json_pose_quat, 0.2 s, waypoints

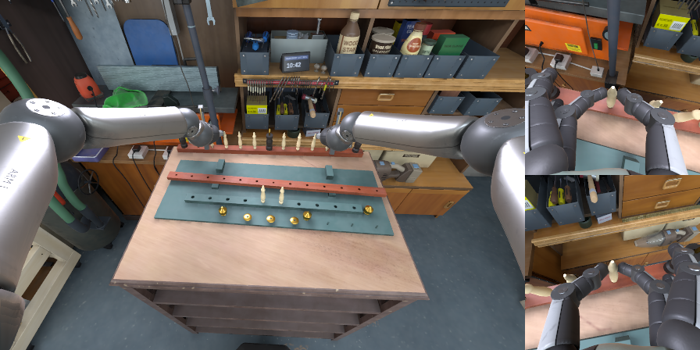R 846 -223 93, 78 -13 -61, -15 -99 3, 11, tips 0 -14 145, 23 78 145, 0 14 146, -23 79 144. L 843 247 92, 78 14 -61, 16 -99 -2, 11, tips 0 15 144, 23 -78 145, 0 -14 146, -23 -77 145. Base. Head 3 48. Camera 138 4 646, 67 3 -74, 5 -100 0
{"right": {"position": [0.846, -0.223, 0.093], "rotation": [0.045, 0.895, -0.061, 0.440], "gripper": 0.011, "thumb": [0.000, -0.014, 0.145], "index": [0.023, 0.078, 0.145], "middle": [0.000, 0.014, 0.146], "ring": [-0.023, 0.079, 0.144]}, "left": {"position": [0.843, 0.247, 0.092], "rotation": [0.044, -0.895, -0.071, -0.438], "gripper": 0.011, "thumb": [0.000, 0.015, 0.144], "index": [0.023, -0.078, 0.145], "middle": [0.000, -0.014, 0.146], "ring": [-0.023, -0.077, 0.145]}, "base": [0.000, 0.000, 0.000], "head": [0.050, 0.832]}

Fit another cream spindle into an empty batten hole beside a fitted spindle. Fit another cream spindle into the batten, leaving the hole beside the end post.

{"right": {"position": [0.845, -0.227, 0.120], "rotation": [0.044, 0.894, -0.061, 0.441], "gripper": 0.012, "thumb": [0.000, -0.015, 0.145], "middle": [0.000, 0.015, 0.146], "ring": [-0.023, 0.078, 0.145]}, "left": {"position": [0.842, 0.251, 0.118], "gripper": 0.013, "thumb": [0.000, 0.016, 0.145], "index": [0.023, -0.078, 0.146], "middle": [0.000, -0.015, 0.146], "ring": [-0.023, -0.078, 0.145]}}
